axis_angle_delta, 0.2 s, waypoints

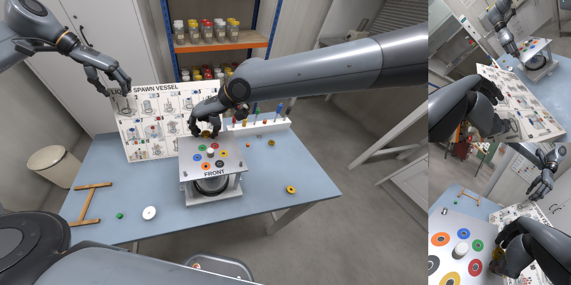R 463 104 200, 0 5 -100, 8 100 5, 34, tips 16 21 124, 26 72 125, 6 72 124, -13 40 66. L 523 420 281, 0 0 -100, -34 94 0, 40, tips 16 -18 123, 26 -75 125, 6 -75 125, -13 -40 67. Base. Head 10 48. Camera 128 13 541, 66 12 -74, 18 -98 0

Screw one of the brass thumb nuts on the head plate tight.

right position: -0.1 0.1 -0.1; rotation: 0.02 0.01 1.00 20.1; gripper: 3.4; thumb: 0.0 0.0 0.0; index: 0.1 0.0 0.0; middle: 0.0 0.0 0.0; ring: 0.0 0.0 0.0
left position: 0.0 0.1 0.0; gripper: 4.0; thumb: 0.0 0.1 0.0; index: 0.0 0.0 0.0; middle: 0.0 0.0 0.0; ring: 0.0 0.0 0.0
base: 0.0 0.0 0.0
